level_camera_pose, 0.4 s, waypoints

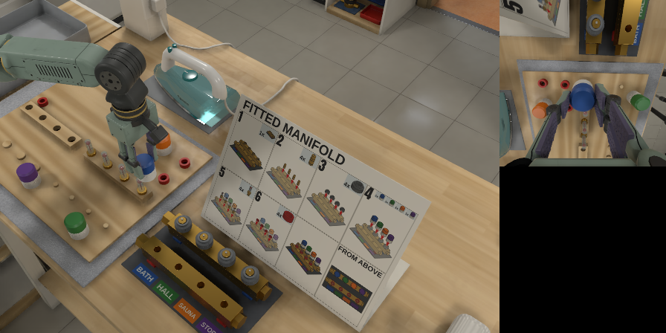R -235 841 732, -1 100 0, -63 0 -78, 40. Base. Camera 981, -1 76 65, 100 1 0
R441710433499600500437500422040 B500500500

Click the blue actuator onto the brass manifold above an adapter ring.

R457712413500600500437500422031
